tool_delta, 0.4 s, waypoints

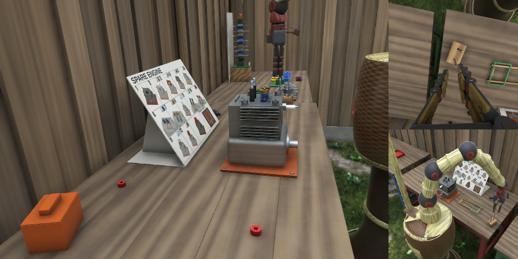R 369 216 1364, 0 100 0, -10 0 -100, 22. Base. Camera 381, -2 33 94, 100 7 0

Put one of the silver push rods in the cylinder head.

R500503500 B500499500
